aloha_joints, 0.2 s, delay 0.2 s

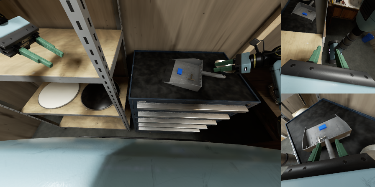R joints 33 47 -5 69 -87 87 -66, 525 -409 973, 37 70 -61, 86 -50 -4, 46. L joints 43 69 -22 103 -51 97 -63, 359 304 1135, -13 -76 -64, -98 17 0, 46. Torso joints 319. Camera 91 2 1338, 55 2 -83, 3 -100 0
[0.744, 1.211, -0.377, 1.802, -0.893, 1.697, -1.099, 0.41, 0.568, 0.818, -0.083, 1.206, -1.525, 1.512, -1.148, 0.42, 0.319]

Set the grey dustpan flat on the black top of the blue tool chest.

[0.744, 1.212, -0.377, 1.803, -0.893, 1.696, -1.099, 0.41, 0.470, 0.837, -0.088, 1.535, -1.693, 1.303, -0.633, 0.29, 0.319]
